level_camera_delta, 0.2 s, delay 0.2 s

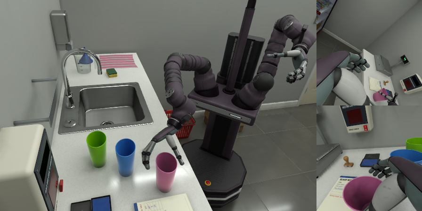R 63 671 611, 12 70 -70, -98 0 -18, 114, tips 15 -24 137, 21 109 141, 4 110 141, -13 110 136, -28 111 118. L 520 350 878, -93 23 -29, -34 -23 91, 114, tips 15 24 137, 21 -109 141, 4 -109 141, -13 -110 136, -28 -111 118. Camera 1703, 3 55 84, 100 -5 0

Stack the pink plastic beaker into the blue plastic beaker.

R500504497500500500500t500500500i500500500r500500500 L500500500500500500500
